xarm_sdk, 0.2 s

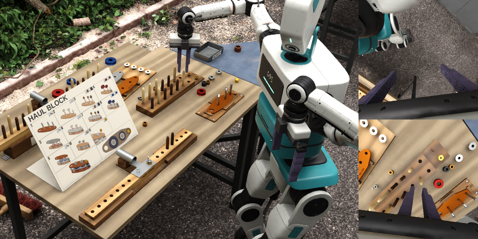R 319 -526 132, 0 1 -100, -98 17 0, 22. L 204 312 322, 0 0 -100, 0 100 0, 128. Base. Camera 783 1318 1319, -19 -77 -61, -98 21 5
right.set_servo_cartesian([318.9, -525.6, 132.1, 180.0, 0.4, -100.0])
right.set_gripper_position(145)
left.set_servo_cartesian([203.6, 312.2, 321.8, -180.0, 0.0, -180.0])
left.set_gripper_position(850)
base.move(0.0, 0.0, 0.0)

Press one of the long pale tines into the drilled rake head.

right.set_servo_cartesian([312.6, -543.5, 132.3, 179.8, 0.1, -100.0])
left.set_servo_cartesian([203.8, 312.2, 321.9, -180.0, 0.0, -180.0])
base.move(-0.2, 0.0, 0.0)
